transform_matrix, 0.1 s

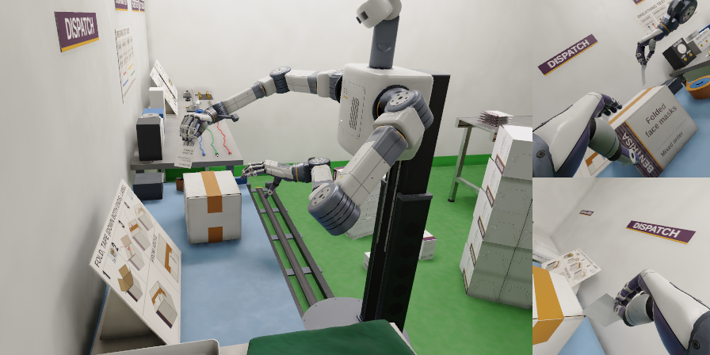R 630 -277 276, 45 56 -70, 44 55 71, 0, tips 16 40 123, 21 52 125, 5 52 124, -12 47 121, -28 50 109. L 424 -35 184, 62 -24 -75, -69 27 -67, 88, tips 15 5 124, 21 -98 126, 4 -98 125, -13 -99 122, -28 -98 105. Base. Camera 655 1130 702, -20 -90 -38, -98 21 3
right matrix: -0.779 0.438 0.448 0.630 0.627 0.545 0.557 -0.277 -0.001 0.715 -0.699 0.276; gripper: 0.000; thumb: 0.016 0.040 0.123; index: 0.021 0.052 0.125; middle: 0.005 0.052 0.124; ring: -0.012 0.047 0.121; little: -0.028 0.050 0.109
left matrix: -0.366 -0.694 0.621 0.424 -0.931 0.274 -0.242 -0.035 -0.002 -0.666 -0.746 0.184; gripper: 0.088; thumb: 0.015 0.005 0.124; index: 0.021 -0.098 0.126; middle: 0.004 -0.098 0.125; ring: -0.013 -0.099 0.122; little: -0.028 -0.098 0.105
base: 0.000 0.000 0.000

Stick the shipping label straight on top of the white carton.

right matrix: -0.877 0.332 0.348 0.607 0.481 0.597 0.642 -0.237 0.006 0.730 -0.683 0.277; thumb: 0.016 0.044 0.122; index: 0.020 0.049 0.124; middle: 0.005 0.050 0.124
left thumb: 0.015 0.004 0.124; ring: -0.012 -0.099 0.122; little: -0.027 -0.099 0.106
